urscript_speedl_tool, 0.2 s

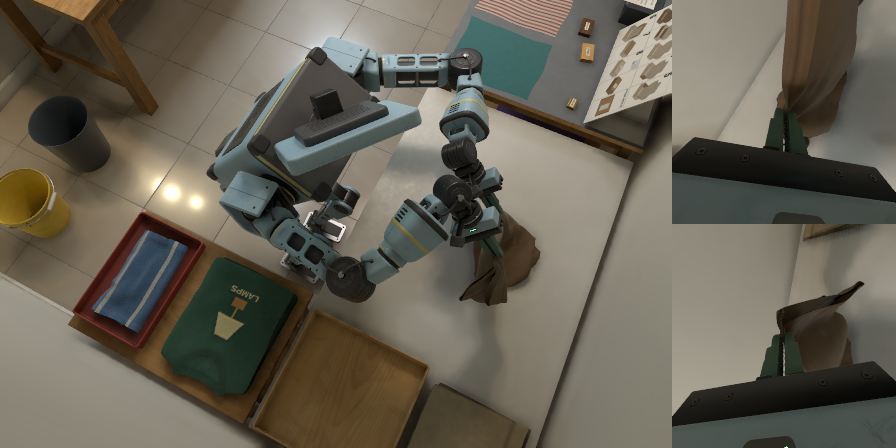R 343 1221 408, 58 65 -48, -76 64 -5, 5. L 394 1346 575, 57 66 -49, -77 64 -4, 4. Base. Camera 1543, -4 93 37, 100 4 0

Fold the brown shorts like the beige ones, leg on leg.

speedl(in_tool([-0.039, 0.145, 0.004, -0.27, -0.07, 0.13]), a=5) # right
rq_move(255) # right
speedl(in_tool([-0.042, 0.122, -0.010, -0.28, -0.07, 0.13]), a=5) # left
rq_move(255) # left
set_base([0.000, 0.000, 0.00])
